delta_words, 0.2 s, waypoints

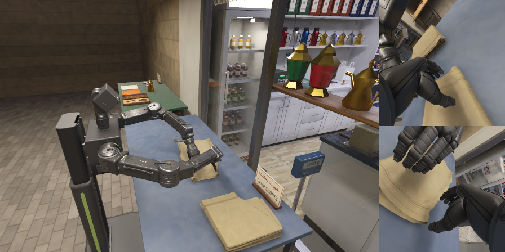R 153 750 1008, 24 96 13, -12 -10 99, 58, tips 12 4 105, 18 75 106, 3 75 105, -10 75 102, -23 77 91. L 20 741 1034, 6 100 5, -41 -2 91, 60, tips 12 -3 105, 18 -76 106, 3 -75 105, -11 -76 102, -23 -77 91. Base. Camera 835, 0 43 90, 100 0 0

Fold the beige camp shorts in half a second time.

R left 1 down 19 near 2 tipnear 1 ccw 4 tipright 1t500500500i500500500m500500500r500500500l500500499 L right 10 down 26 near 49 tipaway 1 cw 6 open 1t500500500i500501500m500500500r500500500l500500500
